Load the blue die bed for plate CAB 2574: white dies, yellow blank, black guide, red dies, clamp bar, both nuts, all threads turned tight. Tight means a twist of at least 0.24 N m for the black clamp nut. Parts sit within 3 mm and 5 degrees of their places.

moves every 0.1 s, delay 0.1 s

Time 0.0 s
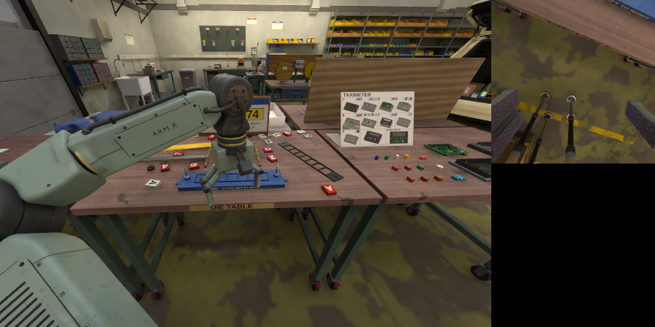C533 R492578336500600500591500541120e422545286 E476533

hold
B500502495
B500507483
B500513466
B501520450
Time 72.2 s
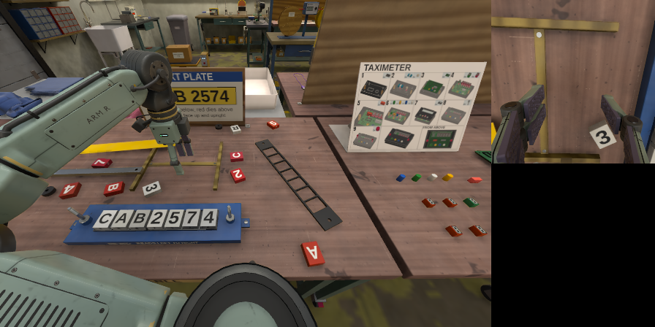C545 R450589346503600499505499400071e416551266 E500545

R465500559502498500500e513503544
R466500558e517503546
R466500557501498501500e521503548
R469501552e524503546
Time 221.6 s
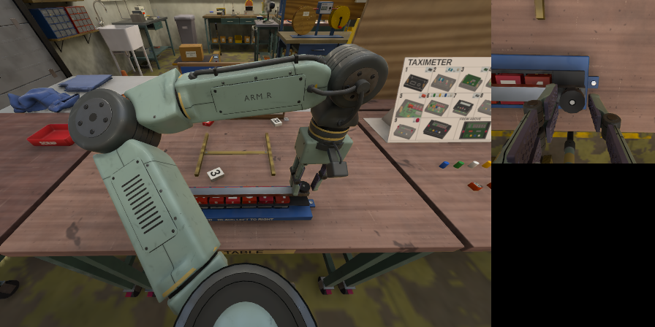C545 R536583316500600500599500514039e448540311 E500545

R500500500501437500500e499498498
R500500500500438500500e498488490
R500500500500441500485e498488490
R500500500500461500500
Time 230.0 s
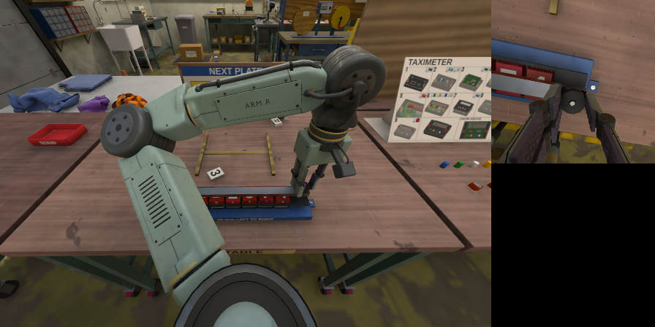C545 R536583316500600500599500511030e450549318 E500545

R501500500500563500500e500497499
R501500501500563500500e501499500
R501500501500563500500e501501501
R501500501500563500500e501499500
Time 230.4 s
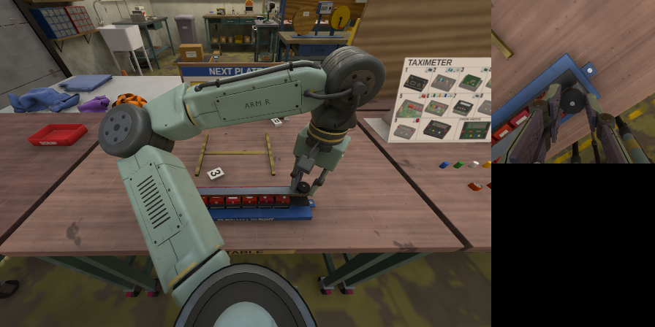C545 R536584316500600500571500430030e449549317 E500545

R502500501500563500500e501498500
R502500501500562500500e501500501
R502500500500562499500e501501501
R502500500500562499500e500502501
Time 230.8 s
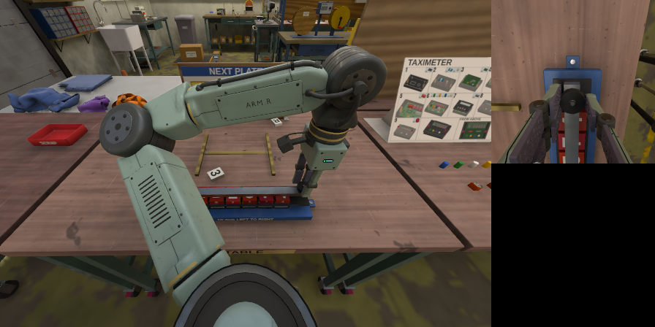C545 R536584316499600500491500400030e450549318 E500545

R502500500500563499500e500500500
R502500500500563500500e501500500
R502500500499562500500e500498499
R502500500499562500500e500498499
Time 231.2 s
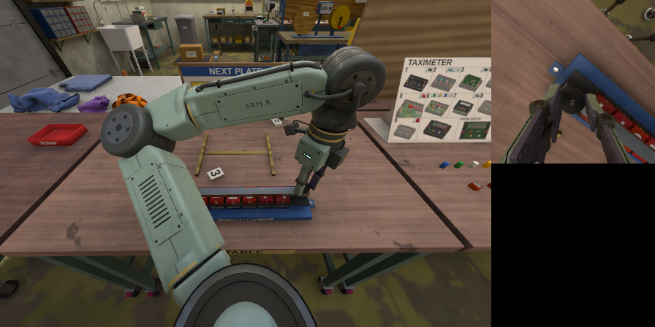C545 R536584316499600501417500444030e450549318 E500545

R502500500499562499500e499497498
R502500499500563500500e500497499
R502500499500562500500e502503503
R502500499499562500500e503505504
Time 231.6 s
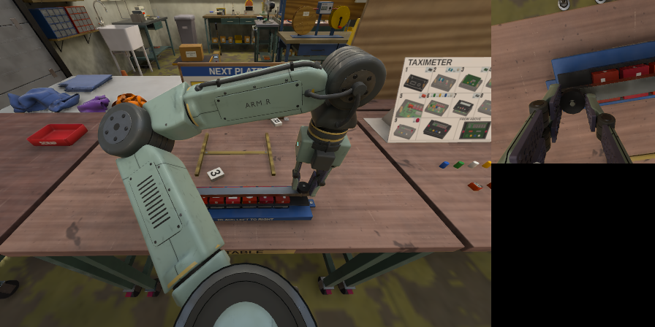C545 R536584316499600501404499527030e450548317 E500545

R502500499499563500500e501501501
R502500499499558500510e503509506
R502500499499539499509
hold
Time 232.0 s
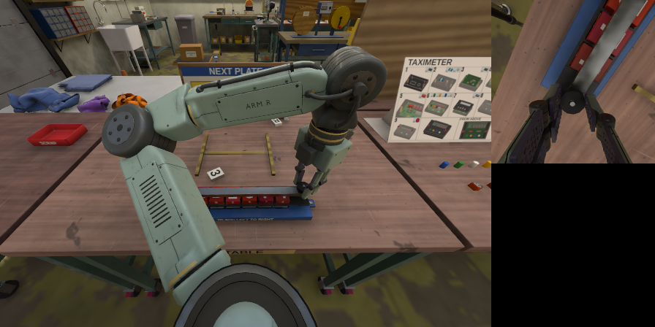C545 R536584317499600501457499590031e450551319 E500545

R500500500500503500500
R500500500500496500500
R500500500500475500500e494483489
R500500500500453500500e490468479
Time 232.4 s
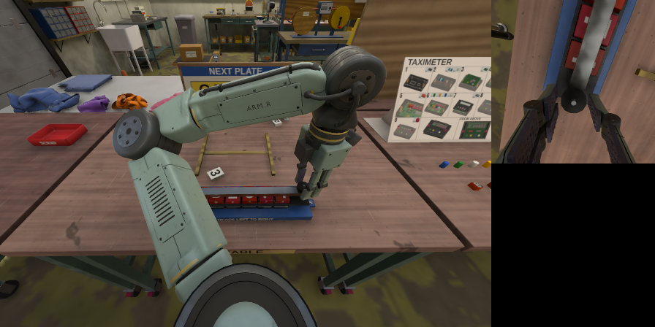C545 R536584316500600500469500595039e451553320 E500545

R499499499500440500500e490460472
R500500500500437500500e494474481
R500500501500438500500e498491493
R500500500500438500500e500500500
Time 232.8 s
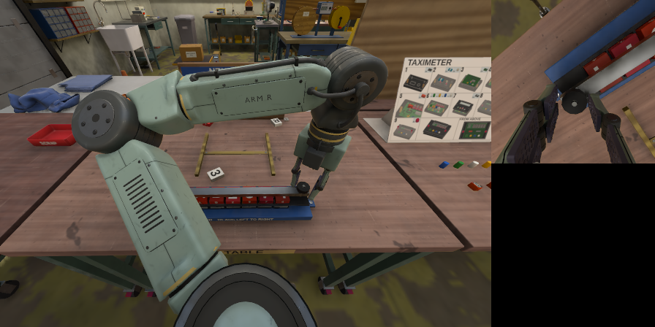C545 R536584316500600500412500548039e448541312 E500545

R500500500501438500500e499501500
R500500500501438500500e499499499
R500500500500438500500e499499499
R500500500500437500500e499499499
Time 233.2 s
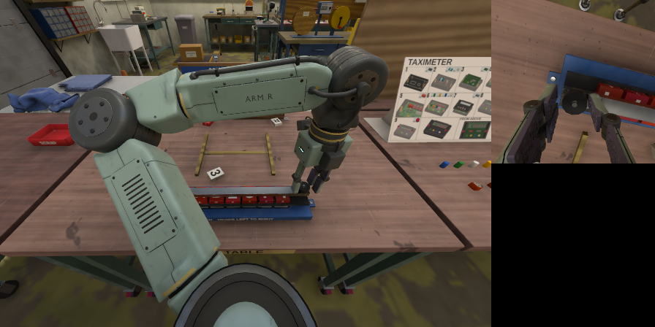C545 R536584316500600500407500464039e448540311 E500545

R500500500500437500500e500500500
R500500500500437500500e500501501
R500500500500437500500e500501501
R500500500500436500500e500502501
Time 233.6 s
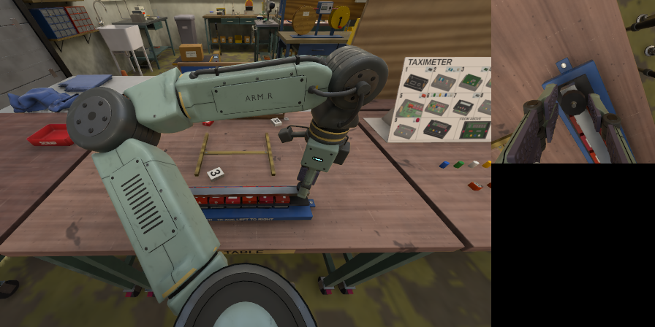C545 R536584316500600500468500405039e448540311 E500545

R500500500500436500500e499501500
R500500500501437500500e499499499
R500500500501437500500e499498499
R500500500500437500500e499499499
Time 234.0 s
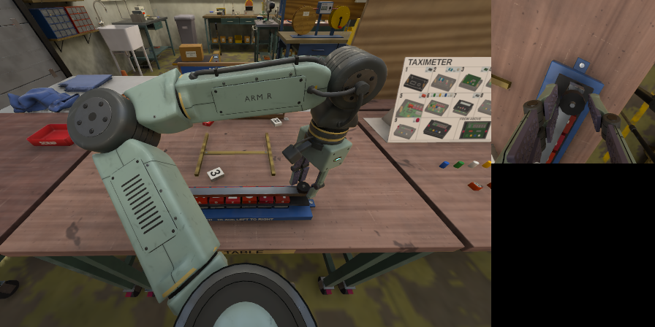C545 R536584316500600500553500415039e448540311 E500545

R500500500500438499500e500500499
R500500500500437500500e500502501
R500500500500437500500e500502501
R500500500500437500500e500501501
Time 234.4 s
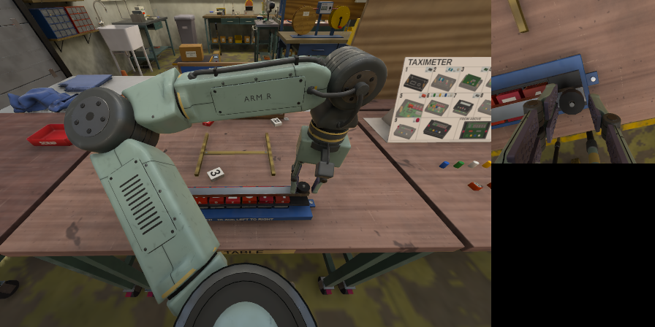C545 R536584316500600500599500487039e447540311 E500545

R500500500500437500500e499500500
R500500500500438500500e499494495
R500500500500437500500e499491493
R500500500501441500485e498486489
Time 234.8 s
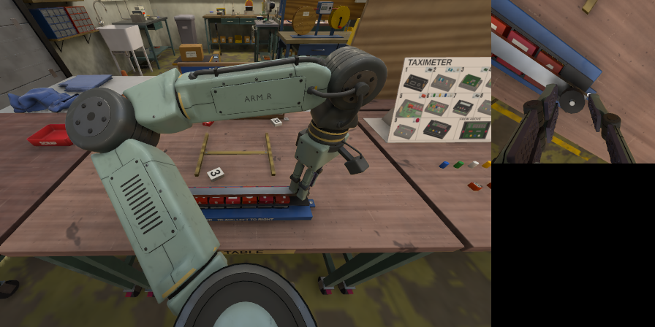C545 R536584316500600500573500568039e447539310 E500545

R500500500500462500500
R500500500500484500500
hold
hold
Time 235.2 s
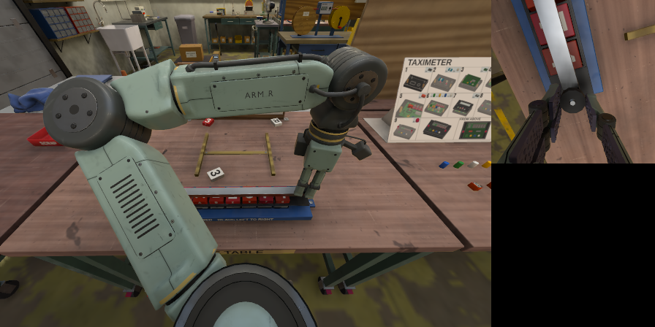C545 R536584316500600500526500597030e447535307 E500545

hold
R500500500500500500492
hold
hold
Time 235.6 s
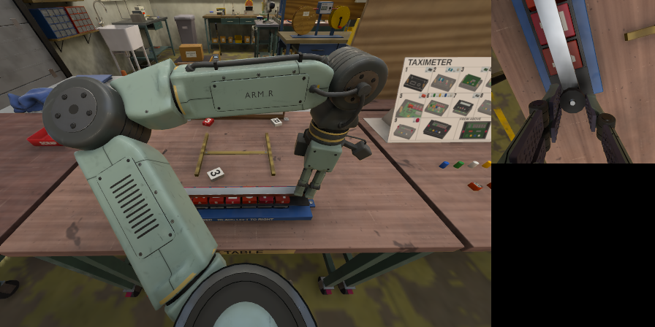C545 R536584316500600500525500597030e447535307 E500545

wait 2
R500500500500525500500
R500500500500549500500
R500500500500562500500
R500500500500563500500e505529520
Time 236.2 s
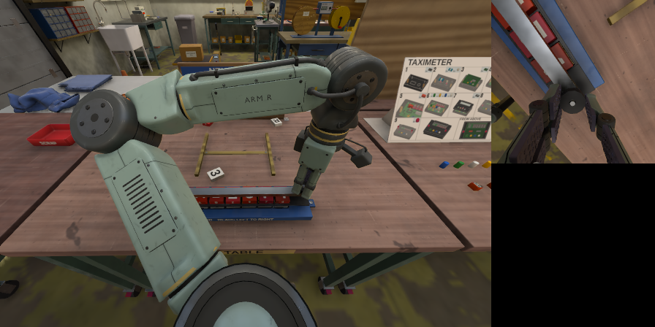C545 R536584316500600500564500577030e448541312 E500545

R500500500499562500504e503513509
R501500500499562500500e501504503
R501500500500563500500e502504503
R501500500500562500500e502502502
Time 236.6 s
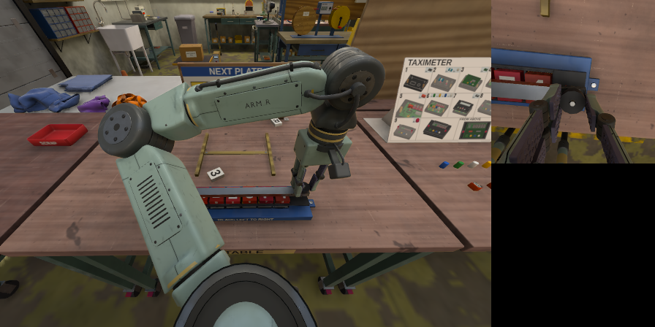C545 R536584316500600499600500501030e449549317 E500545

R501500501500564500500e501500501
R501500501500563500500e500498499
R501500501500563500500e499498499
R502500501500562499500e500500500
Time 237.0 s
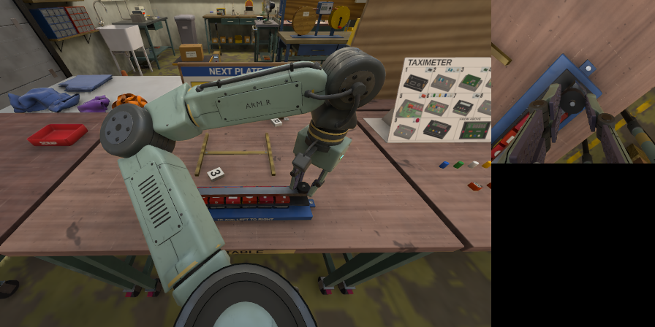C545 R536584316499600499563500422030e450549318 E500545

R502500501500562499500e500501501
R502500501500563499500e500502501
R502500500500563499500e500499499
R502500500500563499500e500497498
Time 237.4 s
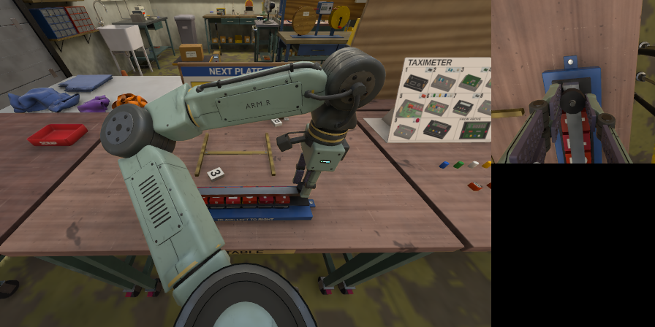C545 R536584316499600500482500402030e450549318 E500545

R502500500500564499500e500497498
R502500500500564500500e501502502
R503500500500563500500e502504504
R503500500499563500500e502503503
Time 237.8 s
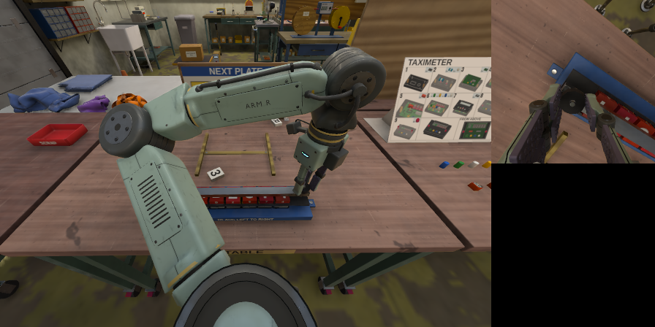C545 R536584316499600501412500452030e450549317 E500545

R502500499499564500500e500500500
R502500499499564500500e499498499
R502500499499563499500e499497498
R502500499499563500500e499498499
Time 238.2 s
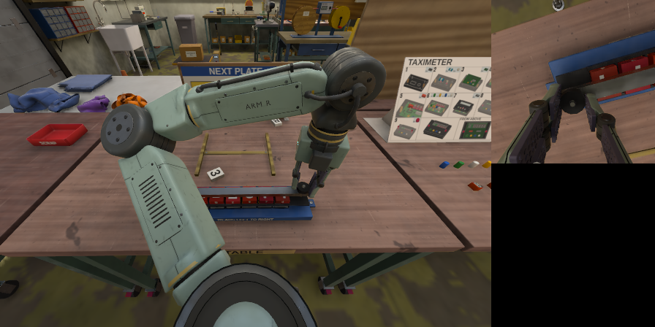C545 R536584316499600501407499538030e450550318 E500545

R502500499499563500500e503507505
R502500499499558500510e506518512
R502500499500539499500
R501500499500516499500
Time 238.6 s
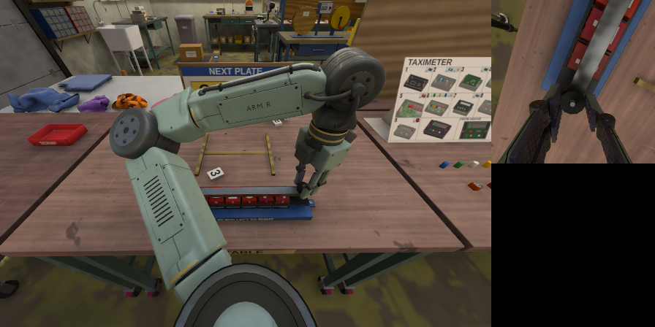C545 R536584316500600500466500594031e451552319 E500545

hold
R500500500500496500500
R500500500500475500500
R500500500500453500500e491471481
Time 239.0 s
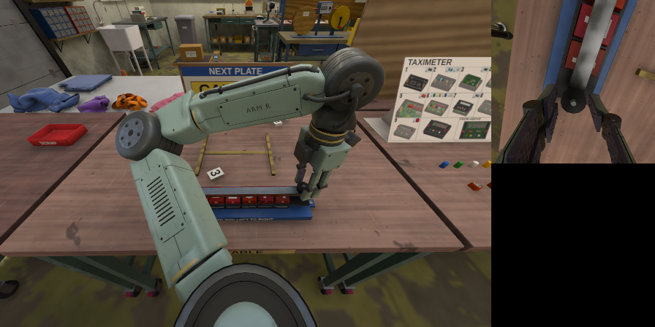C545 R536584316500600501468500595040e451554321 E500545

R500499500500439500500e489461474
R500499500500437500500
R500500500500438499500e496481486
R500500500500438499500e498495495
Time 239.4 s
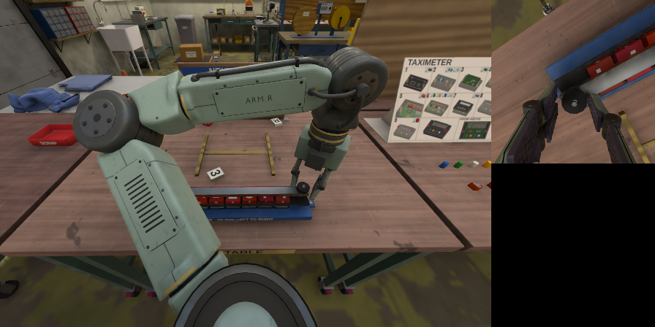C545 R536584316499600501408499540040e448541312 E500545

R500500500500438499500e499501500
R500500500500438500500e500501501
R500500500500437500500e500501501
R500500500500437500500e500502501
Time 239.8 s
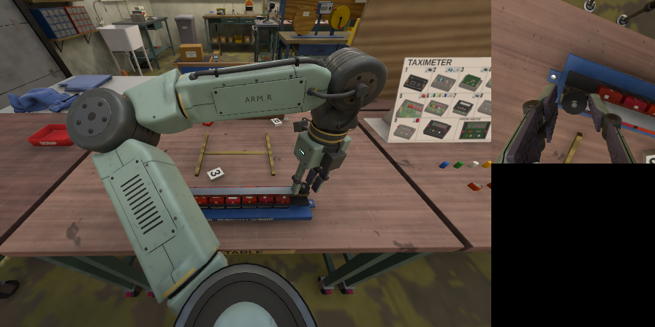C545 R536584316500600500411500455040e448540311 E500545

R500500500500438500500e500501500
R500500500500438500500e500499499
R500500500500437500500e499498499
R500500500500437500500e499499499
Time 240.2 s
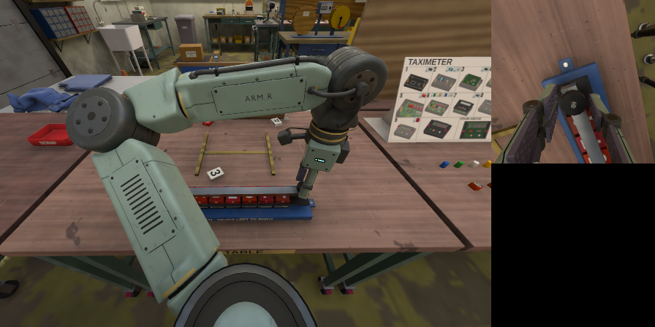C545 R536584316500600500478500402040e448540311 E500545

R500500500500438500500e500500500
R500500500500437500500e500502501
R500500500500438500500e500502501
R500500500500437500500e500501501
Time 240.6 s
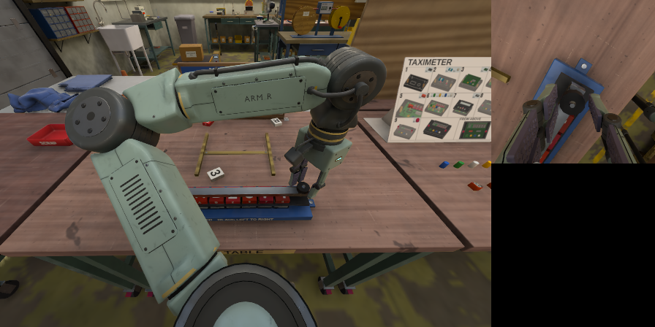C545 R536584316500600500561500421040e447540311 E500545

R500500500501437500500e500500500
R500500500501437500500e500499499
R500500500500438500500e500504502
R500500500500436500500e500504503
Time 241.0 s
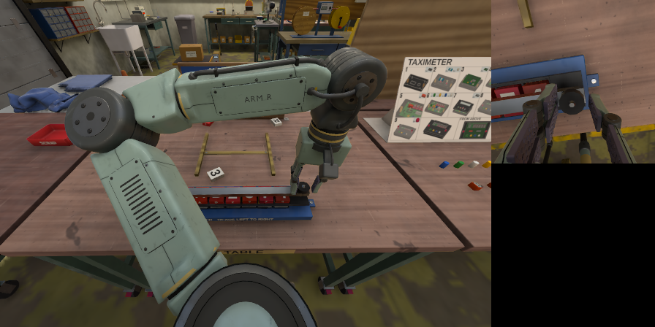C545 R536584316500600500600500497040e447540311 E500545

R500500500500438500500e500499500
R500500500500438500500e499496497
R500500500500437500500e498486489
R500500500500441500484e498489491
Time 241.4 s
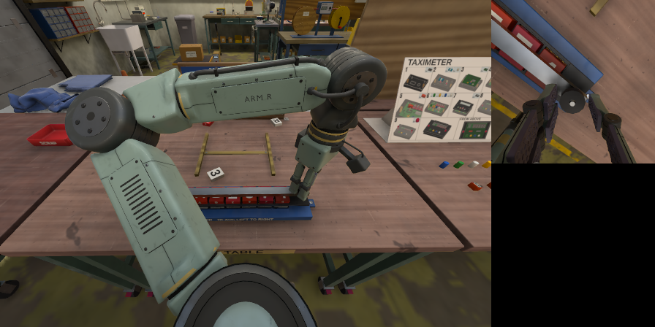C545 R536584316500600500566500575040e447540311 E500545

R500500500501462500500e499496497
hold
R500500500
hold
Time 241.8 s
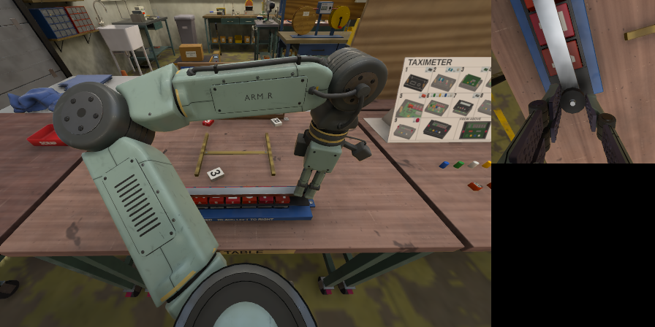C545 R536584316500600500526500596030e447537309 E500545

hold
R500500500500500500492
hold
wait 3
R500500500500523500490
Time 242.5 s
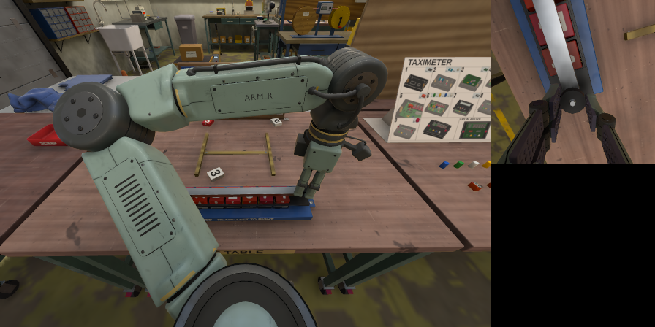C545 R536584316500600500527500596030e447537309 E500545

R500500500499547500500
R500500500499559500500
R501500500499559500500e506522516
R501500500500559500500e503508506
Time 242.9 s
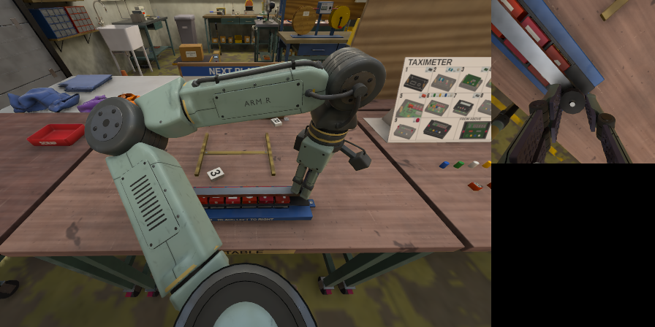C545 R536584316500600500571500570030e449547316 E500545

R501500500500559500500e502504503
R501500500500560500500e501501501
R501500500500560500500e500499500
R501500500500560500500e500497499
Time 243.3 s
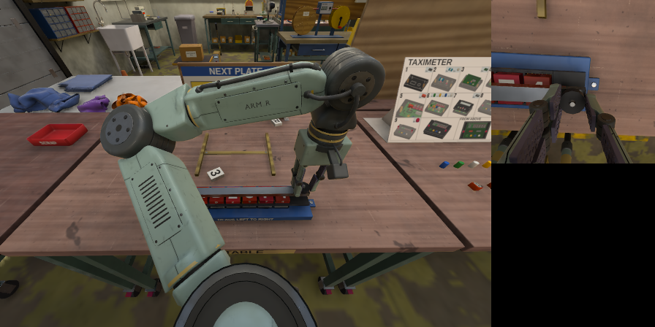C545 R536584316500600500600500496029e450549318 E500545

R501500501500559500500e501499500
R501499501500560500500e502502502
R501499501500560500500e501500501
R502499501500560500500e500499500
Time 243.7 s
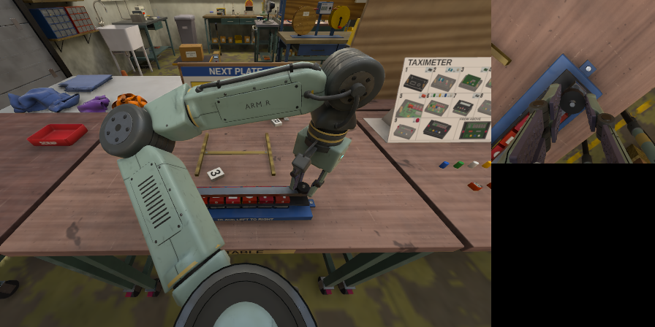C545 R536584316500600499564500423029e450550318 E500545

R502499501500559499500e500498499
R502499501500560499500e500500500
R502499500500559499500e499497498
R502499500500548499500e500497498
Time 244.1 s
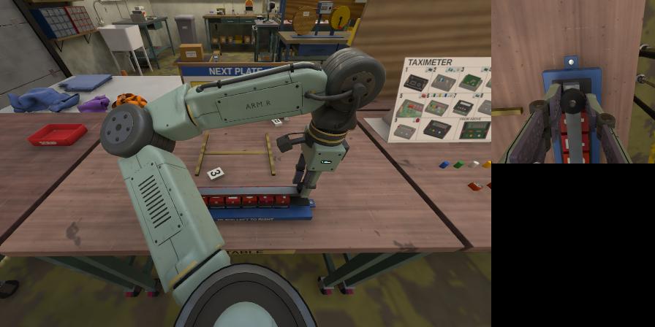C545 R536584316499600500484500401029e450549318 E500545

R502499500500538499500e501501501
R502499500500532499500e501500500
R502499500500529500500e501500501
R502499500500522500500
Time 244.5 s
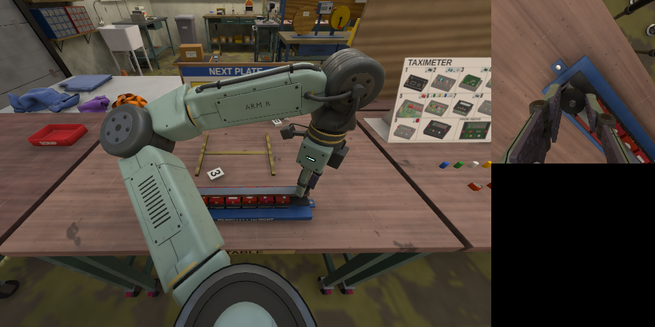C545 R536584316499600500433500426029e449549317 E500545

R502499500500516499500
R502499500499512499500e501502501
R503499500500511499500e499496498
R503499500500510499500e499495497
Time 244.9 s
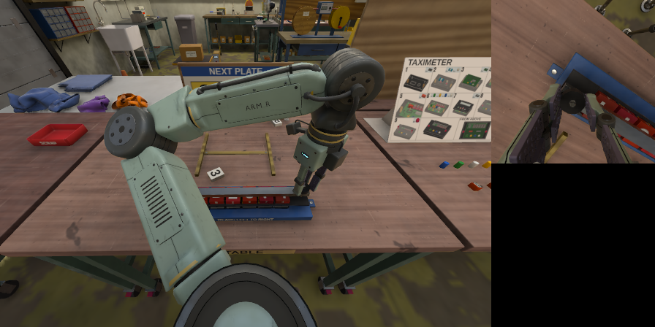C545 R536584316499600500417499445030e450550318 E500545

R503499499500510499500e499496498
R502499499500510499500
R502499499500511499500
R502499499500511499500
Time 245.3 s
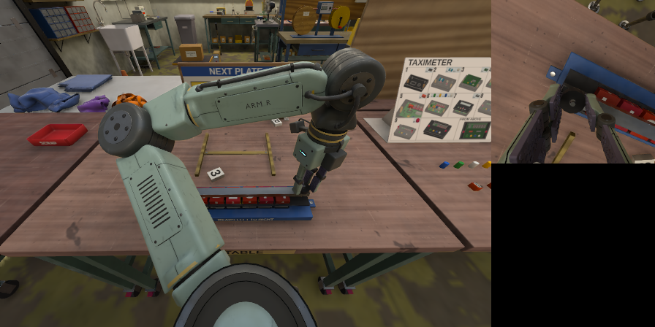C545 R536584317499600500410499456029e450549317 E500545

R503499498499510499500e502504503
R503499498499510500500e501500501
R502499498499512500500e500496498
R502499498499519500500e499496498
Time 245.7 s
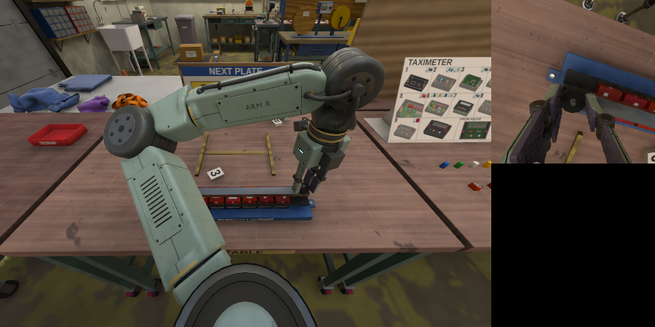C545 R536584317499600501405500469029e450550318 E500545

R502499498499524500500e499496498
R502499498499522500500e499495498
R502499498499516500500e499496498
R502499498499512500500
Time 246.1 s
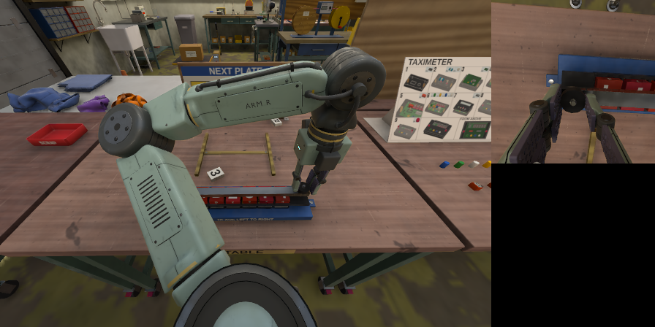C545 R536584317499600501400499495029e449548317 E500545

R500500500500498500500
hold
hold
hold
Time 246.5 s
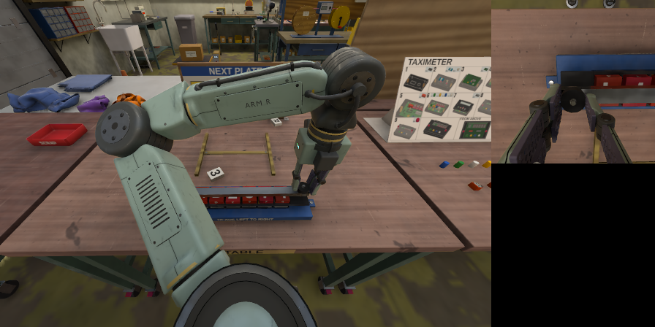C545 R536584317499600501400499499029e449548317 E500545

hold
R501500499500502500500
R500500499500504500500
R500500499500505500500
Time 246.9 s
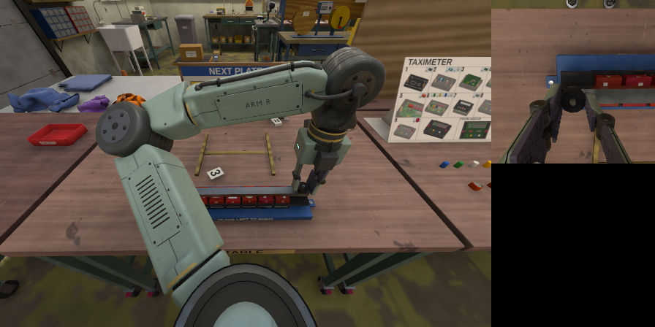C545 R536584317499600501400499500029e449548317 E500545

R500500499500505500500
hold
hold
R500500499500501500515
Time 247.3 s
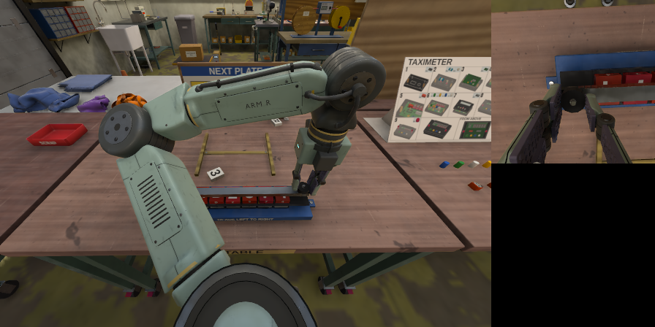C545 R536584317500600501400499504029e449549317 E500545

hold
hold
hold
hold
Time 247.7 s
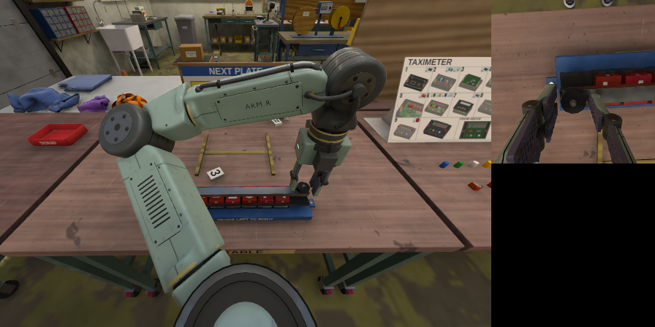C545 R536584317500600501400499505044e449549317 E500545

hold
R500499501
R500493501
R500487500
R498482499500496500500
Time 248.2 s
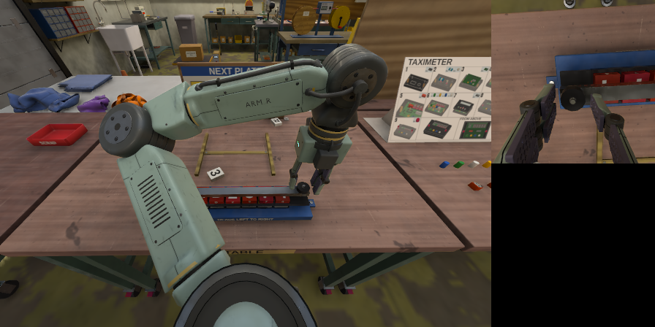C545 R536582317500600501400499505044e450549317 E500545

R493481499499489500500
R483487500499475500500e483485479
R472495500500463500500e471485467
R459499499500456500500e461489456
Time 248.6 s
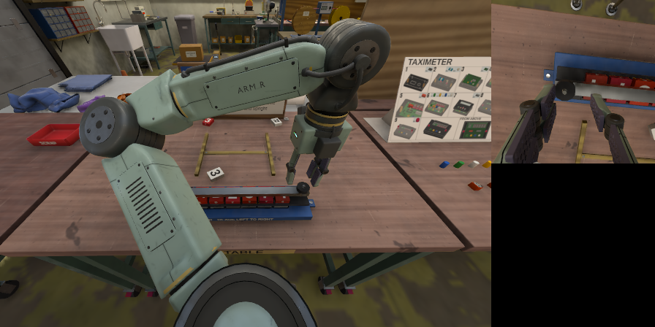C545 R531576317500600500402500482044e447544313 E500545

R449500499500452500500e455494447
R443500499500452500500e457498441
R440500499500451500500e460500435
R440500499500451500500e468500433
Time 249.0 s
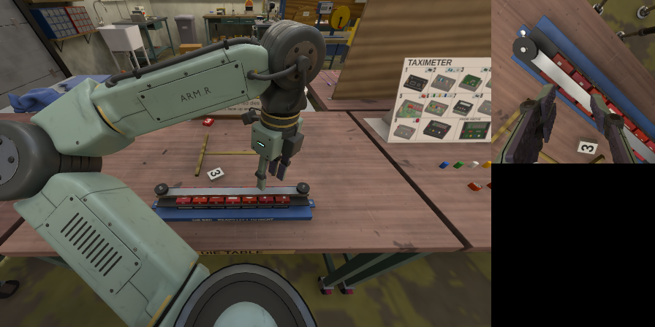C545 R510577316500600500435500424044e430542293 E500545

R440500499499451500500e475501434
R439500499499450501500e482499434
R441500499500452501500e489498438
R440500500500451501500e495496440
